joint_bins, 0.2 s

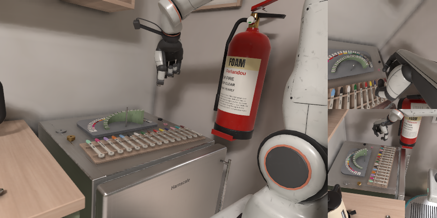R joints 4 -2 105 -42 57 31, 611 -92 208, -2 0 -100, 79 -61 -1, 17, tips 24 39 155, 24 94 157, 9 62 105, -14 57 94, -30 55 85. Torso joints 432. Base. Camera -49 430 321, 74 -63 -24, -62 -78 11

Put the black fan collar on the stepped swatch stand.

141 153 117 135 108 128 32 128 128 128 128 128 128 128 128 128 128 128 128 128 128 128 128 128 128 128
